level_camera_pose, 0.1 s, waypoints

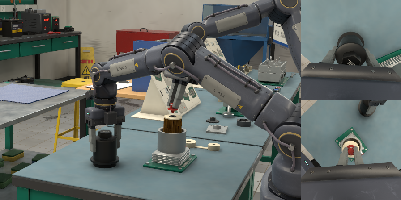R 80 325 1498, -25 95 -19, -60 0 80, 15. L -124 454 1459, 1 100 0, 84 -1 54, 71. Camera 514, 1 21 98, 100 -3 0
R520581625475595481440500580015 L469613615501600500584499554071

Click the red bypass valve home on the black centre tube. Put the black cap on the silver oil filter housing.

R520582625475595481440501580000 L469613615500600500584500554066
